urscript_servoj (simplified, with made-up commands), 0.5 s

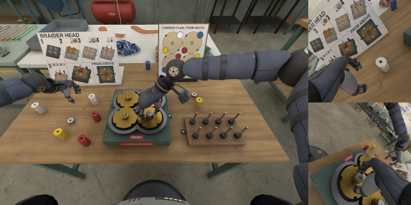R joints 95 26 -107 101 120 -47 -51, 427 20 108, 1 0 -100, -34 94 0, 40, tips 15 19 125, 23 74 126, 7 75 126, -10 40 66, -21 39 59. L joints 86 72 -104 96 62 -40 41, 569 419 61, 0 0 -100, -100 -4 0, 50, tips 15 -14 124, 24 -79 126, 6 -79 125, -10 -40 66, -21 -39 59. Torso joints 686. Base. Head 0 52. Camera 126 0 571, 62 0 -78, 0 -100 0
right: servoj([1.6600, 0.4605, -1.8760, 1.7651, 2.1018, -0.8139, -0.8929])
right: rq_move(148)
right: set_thumb([0.015, 0.019, 0.125])
right: set_index([0.023, 0.074, 0.126])
right: set_middle([0.007, 0.075, 0.126])
right: set_ring([-0.010, 0.040, 0.066])
right: set_little([-0.021, 0.039, 0.059])
left: servoj([1.5012, 1.2632, -1.8232, 1.6776, 1.0883, -0.7068, 0.7146])
left: rq_move(122)
left: set_thumb([0.015, -0.014, 0.124])
left: set_index([0.024, -0.079, 0.126])
left: set_middle([0.006, -0.079, 0.125])
left: set_ring([-0.010, -0.040, 0.066])
left: set_little([-0.021, -0.039, 0.059])
set_torso([0.686])
set_base([0.000, 0.000, 0.0000])
set_head([0.0000, 0.9021])

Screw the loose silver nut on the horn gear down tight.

right: rq_move(219)
right: set_thumb([0.015, 0.028, 0.125])
right: set_index([0.023, 0.064, 0.126])
right: set_middle([0.006, 0.064, 0.126])
left: set_index([0.023, -0.080, 0.126])
left: set_middle([0.006, -0.080, 0.125])
left: set_little([-0.021, -0.039, 0.060])
set_base([0.000, 0.000, -0.0001])
